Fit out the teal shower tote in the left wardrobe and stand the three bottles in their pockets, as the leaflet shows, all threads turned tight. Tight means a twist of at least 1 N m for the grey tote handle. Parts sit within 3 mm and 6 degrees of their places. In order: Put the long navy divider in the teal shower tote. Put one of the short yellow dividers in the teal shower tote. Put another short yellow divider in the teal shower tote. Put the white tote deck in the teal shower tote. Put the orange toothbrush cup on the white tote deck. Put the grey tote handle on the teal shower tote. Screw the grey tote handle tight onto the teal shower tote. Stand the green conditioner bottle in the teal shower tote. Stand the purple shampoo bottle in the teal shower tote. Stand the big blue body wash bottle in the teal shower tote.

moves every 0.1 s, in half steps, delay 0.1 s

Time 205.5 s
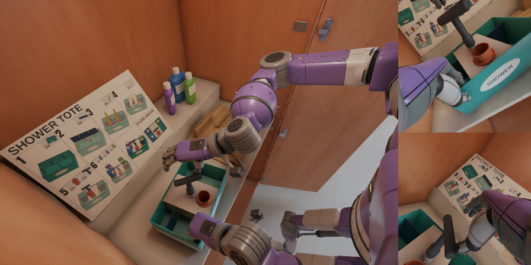C548 R479626319467594503406467508071t509507624i521592625m504592625r487592622e553584383 L492659288494600504585508448000t515458624i521446625m503448625r488450621e566631220

R484502435500488498500t504490500e471502458
R463500444500488498500t507493500e471496458
R446498465498488500500t509497501e478492465
R439500486498488500500t510502501e485490477
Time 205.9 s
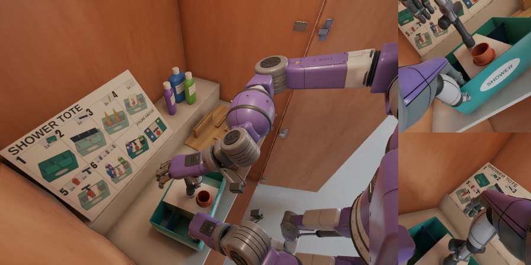C548 R473626308468595500405468500083t511494623i521592625m504592625r487592622e548583375 L492659288493600504585508448000t516458624i521446625m503448625r488450621e566631220

R439498514500490502500t508505501e494488494
R448500533500490502500t505507501e501486510 Lt504462478i498521490m502511494r501508495
R469500550500490502500t502508501
R488500561500488500500t498509501
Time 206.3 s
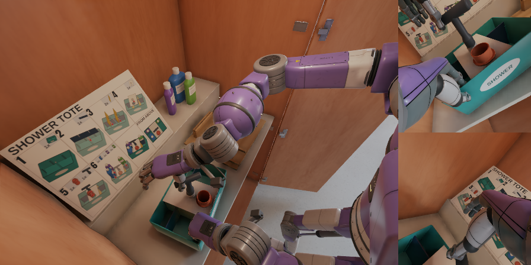C548 R463626312468595498406468492081t522496624i521592625m504592625r487592622e547581376 L492659288494600504585508448000t516458624i521446625m505448625r487450621e566631220

R512500561500488500500t495508501 Lm500509496r501507496
R533502556500488500500t493506500
R552504535500488500500t491501500
R563506516500488500500t491497499e537498546 Lm501511495
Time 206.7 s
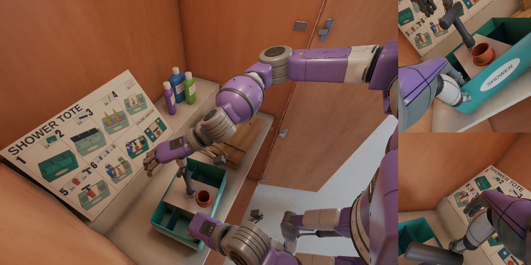C548 R466625321468594495407467486069t520509625i521592625m504592625r487592622e552580384 L492659288494600504585508448000t516458624i521446625m504448625r487450621e566631220

R563506488500488500500t493494499e524500529
R556506467500488498500t496491499
R539504446500488498500t499490499
R518502435500488498500t502490500
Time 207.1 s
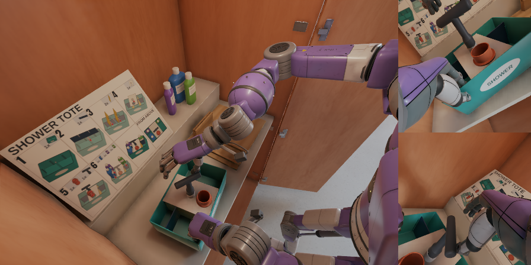C548 R478626317468594492408467477071t508506624i521592625m504592625r487592622e557580389 L492659288494600504585508448000t516458624i521446625m505448625r487450621e566631220

R494500434500488498500t505491500 Lm500510495
R472500440500488500500t508495500e465494456
R453500457498490500500t510499501e465488458
R442500473498490500500t510502501 Lm501511494
